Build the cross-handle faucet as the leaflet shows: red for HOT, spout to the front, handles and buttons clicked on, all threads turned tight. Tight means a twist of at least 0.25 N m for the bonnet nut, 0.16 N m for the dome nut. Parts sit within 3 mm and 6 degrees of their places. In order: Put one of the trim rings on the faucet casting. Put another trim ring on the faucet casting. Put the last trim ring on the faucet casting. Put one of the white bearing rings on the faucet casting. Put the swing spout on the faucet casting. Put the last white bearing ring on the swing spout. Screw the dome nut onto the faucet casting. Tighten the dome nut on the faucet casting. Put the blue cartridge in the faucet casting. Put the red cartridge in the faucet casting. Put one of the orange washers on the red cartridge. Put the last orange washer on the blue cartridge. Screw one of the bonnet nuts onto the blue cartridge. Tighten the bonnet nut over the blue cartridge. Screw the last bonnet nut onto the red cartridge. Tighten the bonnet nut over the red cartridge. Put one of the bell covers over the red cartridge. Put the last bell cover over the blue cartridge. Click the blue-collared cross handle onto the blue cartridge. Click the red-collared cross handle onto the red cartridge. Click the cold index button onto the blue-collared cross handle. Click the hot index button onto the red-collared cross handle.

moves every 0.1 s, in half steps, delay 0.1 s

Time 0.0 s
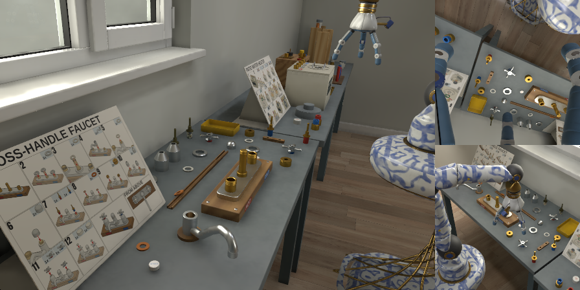C522 R629545580500600499454500411142t500418647i571541647m429541647e685478522

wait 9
R501500502
R498506511t500506500i495497500m505497500
R494516524500502500500t500512500i490494500m510494500
R492540535500508500500t500511500i490494500m510494500
R491564544500516500500t500509499i491495499m509495499
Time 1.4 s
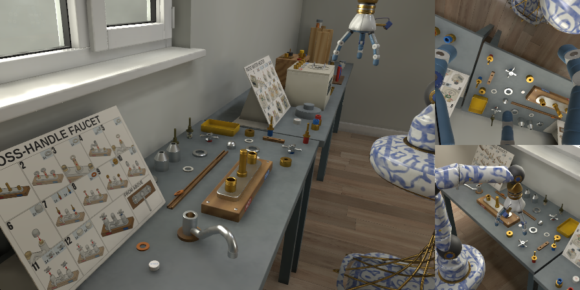C522 R629547583501600499454500411135t500425647i565538647m435538647e684478524

R489578549502526499500t500506500i491495500m509495500
R488586552502534499500t500505500i490495500m510495500
R489588549502536499500t500506500i490494500m510494500
R491588549503534501500t500507500i490494500m510494500
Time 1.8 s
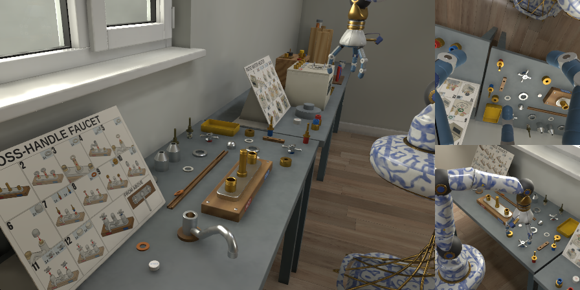C522 R627560591501600499442500418113t500434647i555532647m445532647e677478533

R491578544503526501500t500508500i490494500m510494500
R493568537503518501500t500508500i490494499m510494499
R494554528503510501500t500508500i490494495m510494495
R495540521t500508500i490494490m510494490
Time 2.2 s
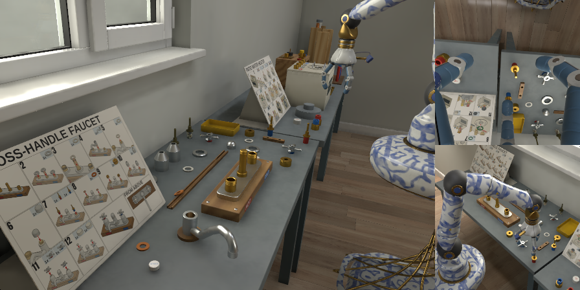C522 R625579602501600499425501434085t500444647i541524647m459524647e669481544

R498522511t500508500i495497494m505497494
Rt500511495i497498495m503498495
Rt500512491
Rt500508496i495497497m505497497
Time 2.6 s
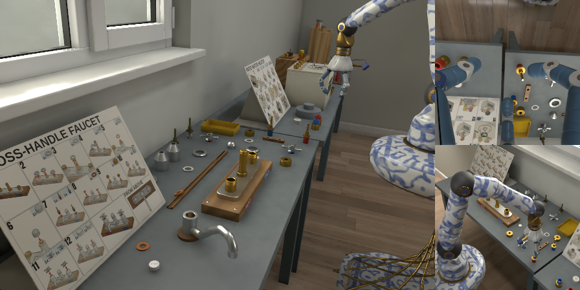C522 R624585605501600500424501435063t500455646i532518638m468518638e666482548

Rt500512500i485492493m515492493
Rt500501498i501501500m499501500 B502503500
Rt500504497i497499499m503499499 B506510502
Rt500496497i508505503m492505503 B511519504
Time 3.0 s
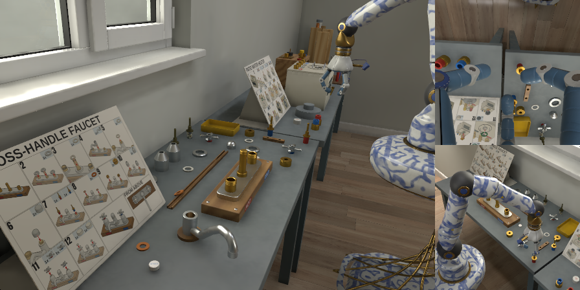C522 R624585604501600500424501435041t500468641i523513634m477513634e666482547

Rt500498498i505503502m495503502 B517528505
B522536506
B526544508
Rt500500499 B529551509
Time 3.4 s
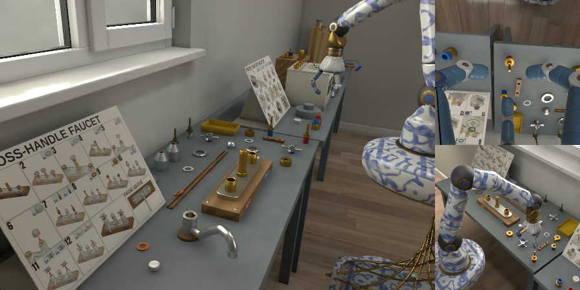C522 R612585597501600500425501434054t500465637i530518637m470518637e655482540

B532555509
B534558510
B535560510
Rt500500501 B534559510
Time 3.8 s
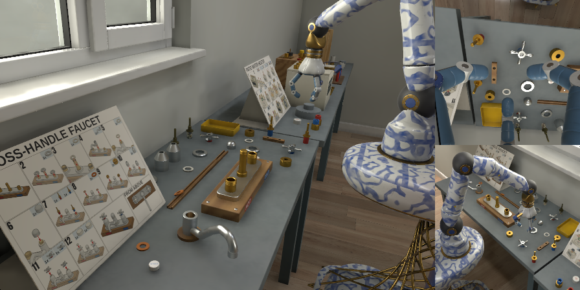C522 R591585582501600500427501432055t500465636i530518637m470518637e632482525

B533556510
B530552509
B527546508
B523539507
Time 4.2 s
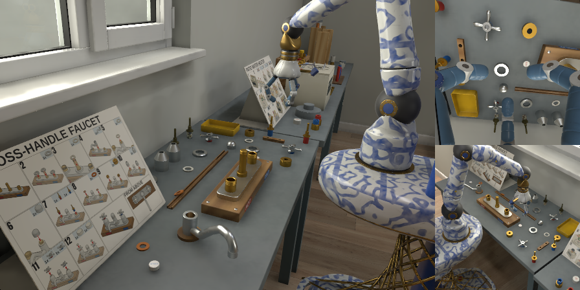C522 R563585561501600500429501430055t500465637i530518637m470518637e609482508

B519531505
B513522504
B507511502
hold
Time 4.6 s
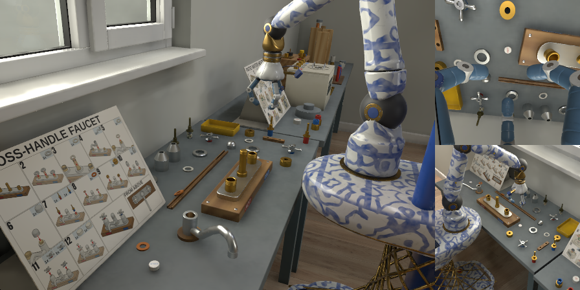C522 R549585551501600500430501429055t500465637i530518637m470518637e596482498

hold
hold
hold
R498516516
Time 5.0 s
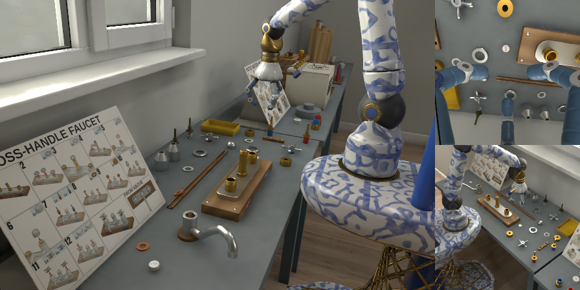C522 R548585550501600500430501428055t500465637i530518637m470518637e595482497

R493536533500504500500
R491556549500512500500
R488568558502520499500
R487578561502530499500
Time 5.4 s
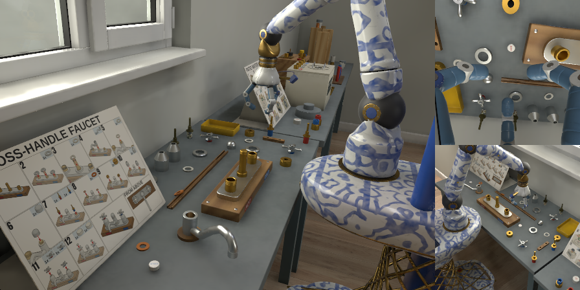C522 R547590555501600500429501430055t500465637i530518637m470518637e590485504

R487582563502536499500
R488582558503536501500
R489580551503532501500
R492574540503524501500
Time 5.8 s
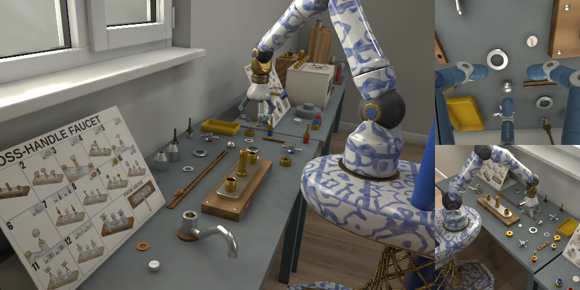C522 R544609569502600500414502450055t500465637i530518637m470518637e580494517

R494564530503516501500
R498548518
R499534509
R499518503
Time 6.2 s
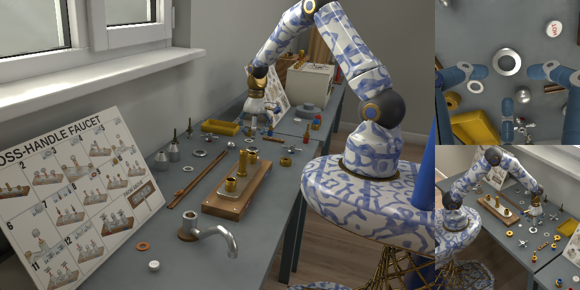C522 R543622576502600500408502461055t500465637i530518637m470518637e574503526

hold
hold
hold
hold
R502518499
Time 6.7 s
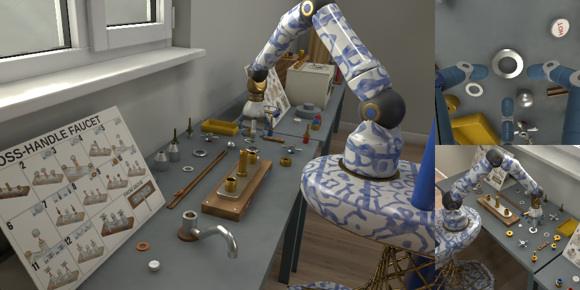C522 R543625576502600501408502461055t500465637i530518637m470518637e573504527

R502536499
R502552499
R502554499
R502546499
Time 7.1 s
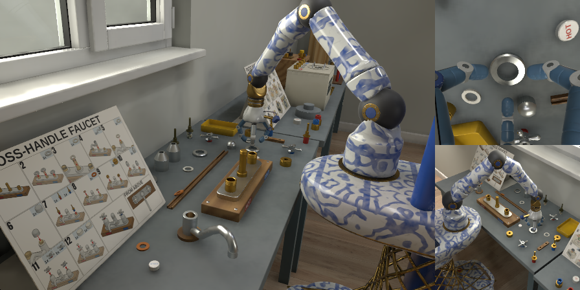C522 R543631576502600500408502461055t500465637i530518637m470518637e572508529

R500530500
R500514500
hold
hold
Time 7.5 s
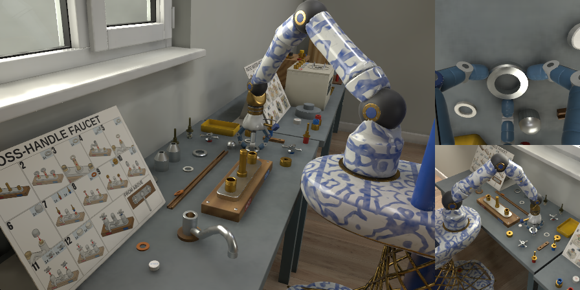C522 R543637576502600501408502461055t500465637i530518636m470518636e570511532

R502514499t500505496i495497497m504497497
R500516500m504497496
R500516500t500502498i499499500m504497497
R499508498t500501501i496497500m504498500
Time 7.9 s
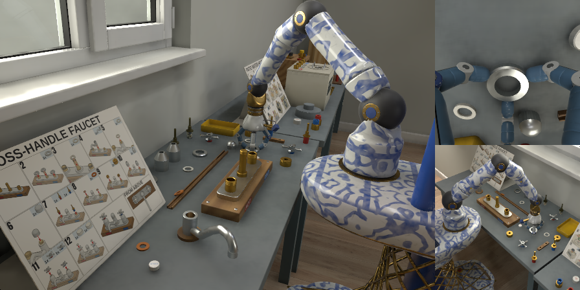C522 R544638576502600501408502461051t500467634i529517633m471517634e570512532

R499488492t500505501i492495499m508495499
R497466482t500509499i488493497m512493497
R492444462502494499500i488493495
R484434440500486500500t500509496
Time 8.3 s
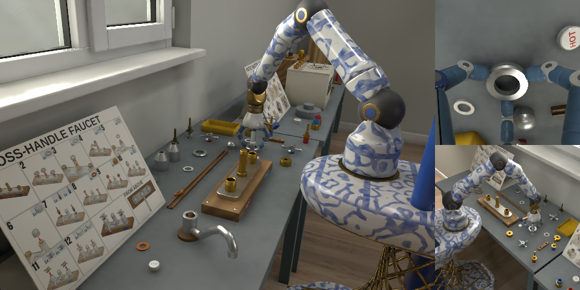C522 R543635574502600501408502461050t500467636i528516634m472516634e571509530

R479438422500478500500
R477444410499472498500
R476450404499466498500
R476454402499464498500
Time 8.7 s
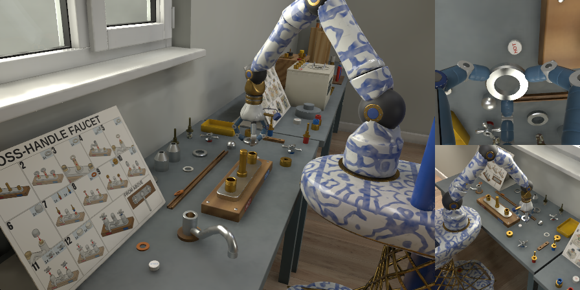C522 R538621556502600502416503446049t500467636i528516634m472516635e574498517

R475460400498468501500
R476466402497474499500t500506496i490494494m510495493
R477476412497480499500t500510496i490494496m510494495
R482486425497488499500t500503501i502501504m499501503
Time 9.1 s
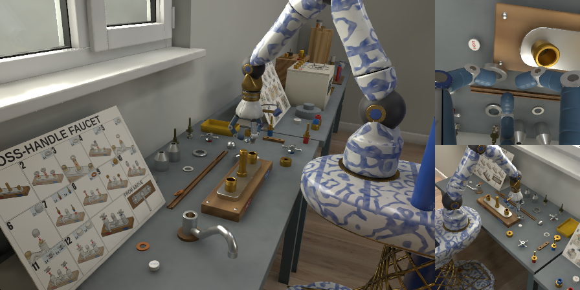C522 R534613538501600502429502430026t500476631i517510629m483510630e577490505

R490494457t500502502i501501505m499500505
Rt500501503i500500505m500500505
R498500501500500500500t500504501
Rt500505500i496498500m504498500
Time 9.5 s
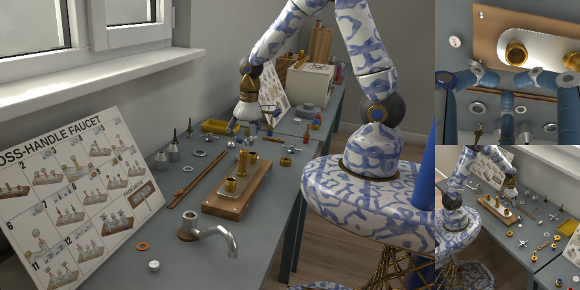C522 R531612528502600502433502426020t500481632i515509632m485509632e578488501

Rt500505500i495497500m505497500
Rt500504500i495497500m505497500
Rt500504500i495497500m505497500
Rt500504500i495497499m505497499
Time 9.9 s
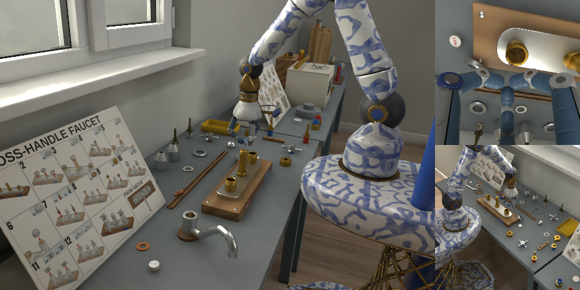C522 R531612529502600502433503426007t500487632i509505633m491505633e578488500

Rt500504500i495497499m505497499
R500496504500502500500t500497500i505503499m495503499
R496486517497508497500t500490500i510506499m490507499
R491478531493520494500t500485500i515509500m485509500
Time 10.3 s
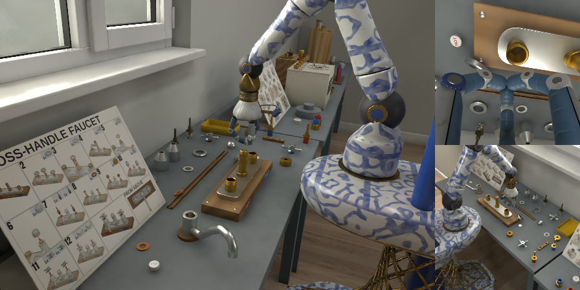C522 R531611529502600502432503427005t500488633i509505632m491505632e578488501

R487484544488540485500t500483501i516510500m484510500
R484494549483560477500t500484504i516510506m484509506
R485504544483568472500t500489504
R487508539484568470500
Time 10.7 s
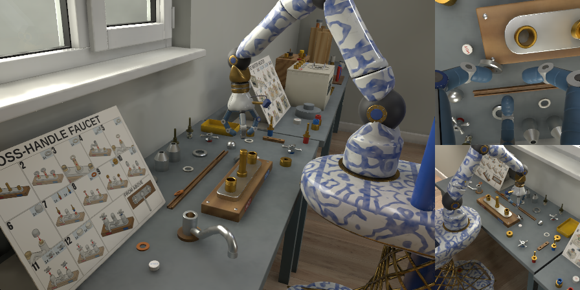C522 R529608538513599489412507453048t500468635i527516636m473516636e573493506

R489510534486566464500
R489514534490564461500i501500500m499501500
R490518530493562458500
R492522529493562453500
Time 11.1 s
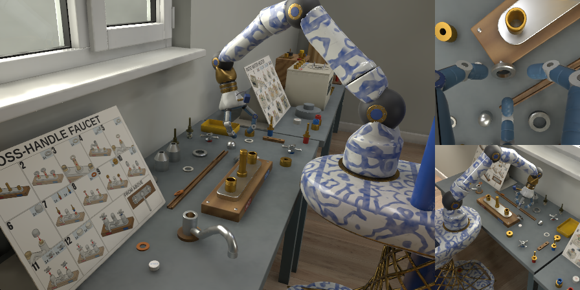C522 R527610545529591470404529497056t500465637i531518638m469518638e560506516

R492526529495560448500t500499501
R489534528496556446500
R490544525498550443500
R494550519497540448500
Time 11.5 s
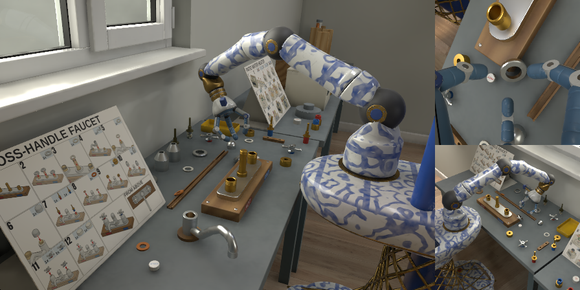C522 R525615550544576452429562532057t500464638i531518638m469518638e549530526

R498548511497524465500
R501538504499510485500
R503520501500504496500
R500506500
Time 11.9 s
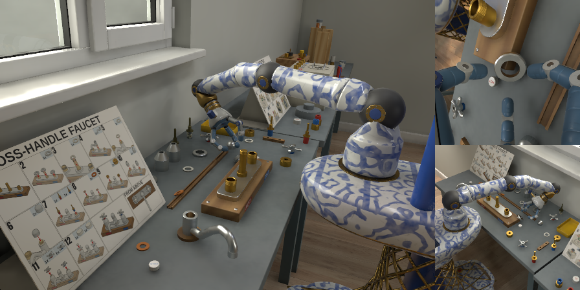C522 R525624552551564443450576541057t500464638i531518638m469518638e546557533

hold
hold
R507512491
R515524484499500503500
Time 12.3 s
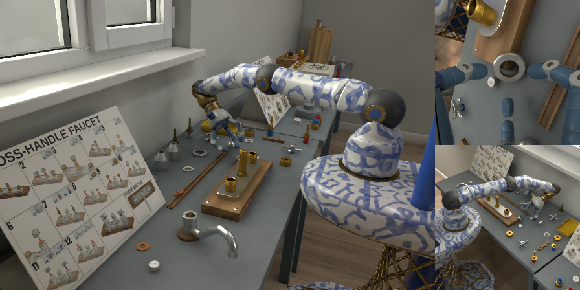C522 R525624552551564443450576541057t500464638i531518638m469518638e546558533

R521532477
R523532476
R520526480
R514518486
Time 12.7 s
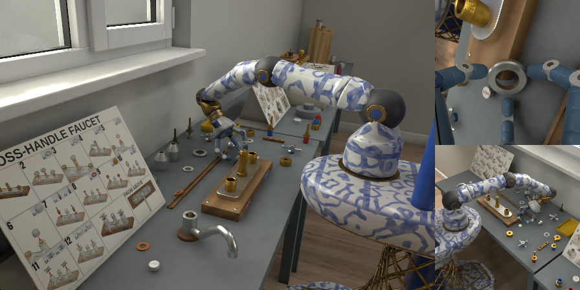C522 R529631547551564443449576540057t500464638i531518638m469518638e546551531

R508508493
hold
hold
hold
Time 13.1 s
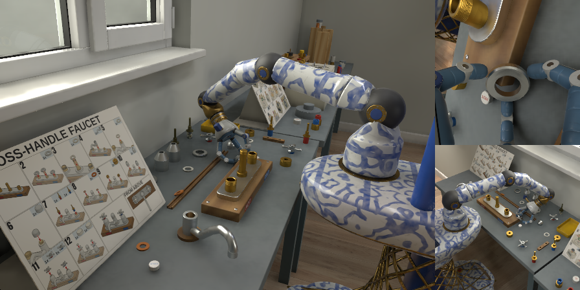C522 R531632546551565443449576541056t500464638i531518638m469517637e545549530

R501504497t500504496i496498495m504499495
Rt500505495
Ri499499498m502500498
R502498499t500502500i498499500m503500500
R500478500t500503501i493495499m508497499
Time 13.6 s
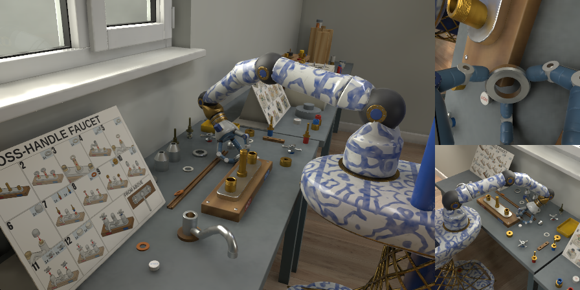C522 R531633546551565443449576541052t500467635i529517634m470516634e545549530

R500456500501498504500t500507500i487492496m513494496
R504434488514494520500t500508498i487493495m512493495
R513426472530490540500
R519434461545484556500
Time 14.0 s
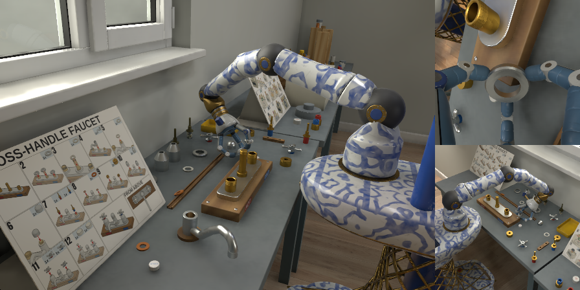C522 R531625545548570447444571543049t500467636i528516635m472516634e547537527

R521452460551480562500
R522460455552476559500
R523464453548476552500
R520478456532484535500
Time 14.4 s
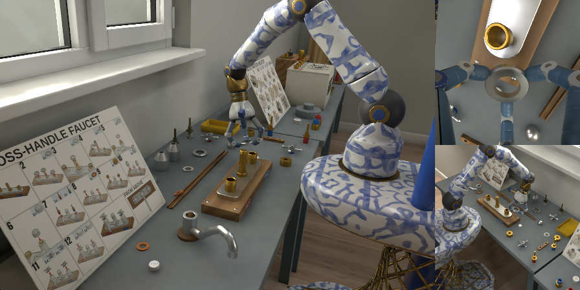C522 R534615537517597482417524550049t500467636i528516635m472515634e564498506

R515492466517492517500
R506500483507498506500
hold
hold
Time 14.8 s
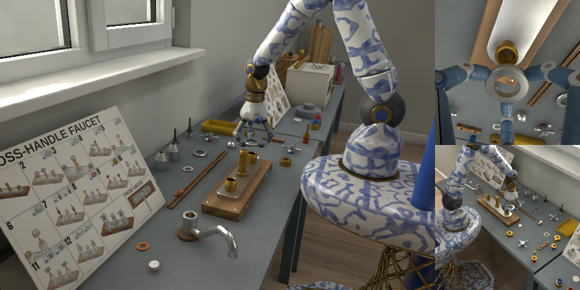C522 R537613531501600499411501545049t500467636i528516635m472515634e576488496

hold
R501506487
R503514473
R503520469
